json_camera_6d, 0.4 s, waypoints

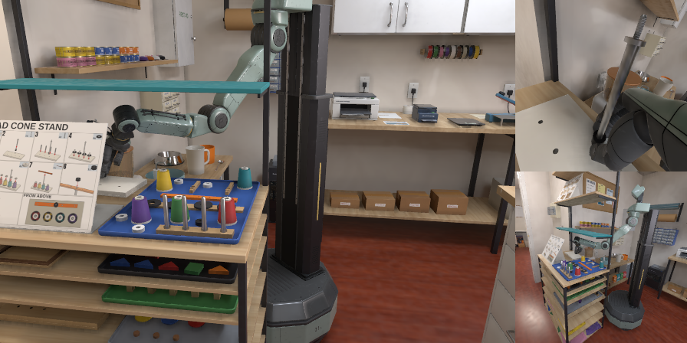R -550 0 1378, -37 91 19, -26 -29 92, 21, tips 19 36 148, 31 76 150, 8 76 149, -13 52 68. Base. Camera 1327, 0 -95 -31
{"arm": {"position": [-0.550, 0.000, 1.378], "rotation": [-0.894, -0.290, -0.342, -0.257, -0.292, 0.921], "gripper": 0.021, "thumb": [0.019, 0.036, 0.148], "index": [0.031, 0.076, 0.150], "middle": [0.008, 0.076, 0.149], "ring": [-0.013, 0.052, 0.068]}, "base": [0.000, 0.000, 0.000]}

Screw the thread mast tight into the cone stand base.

{"arm": {"position": [-0.550, -0.001, 1.379], "rotation": [-0.642, -0.160, -0.750, -0.719, -0.216, 0.661], "gripper": 0.030, "thumb": [0.019, 0.031, 0.148], "index": [0.031, 0.080, 0.150], "middle": [0.008, 0.080, 0.149], "ring": [-0.013, 0.050, 0.071]}, "base": [0.000, 0.000, 0.000]}
